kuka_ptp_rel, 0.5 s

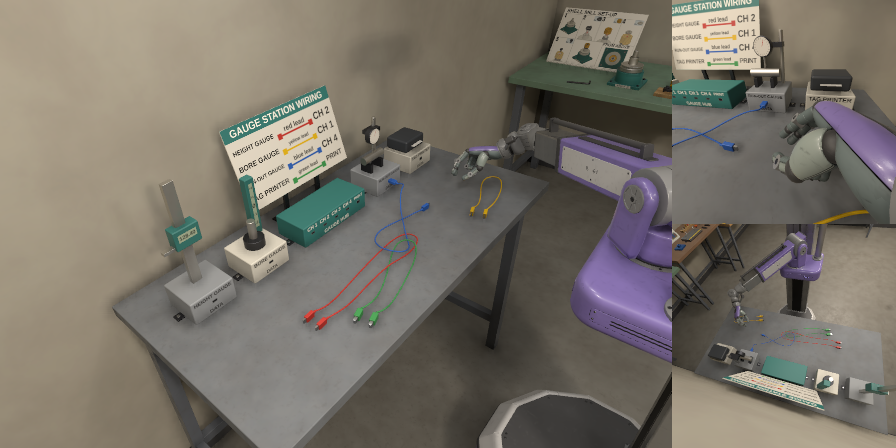R joints 43 76 113 62 -70 -44, 617 -259 928, 17 66 -73, 99 -12 12, 24, tips 16 41 121, 21 81 123, 4 80 123, -8 25 74, -19 28 73. Torso joints 700. Base. Camera 24 987 1720, 56 -59 -58, -76 -65 -6

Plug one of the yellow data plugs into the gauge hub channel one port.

PTP_REL {A1 3.45, A2 -2.46, A3 -37.2, A4 4.51, A5 2.00, A6 -29.48}
GRIP(23.7)
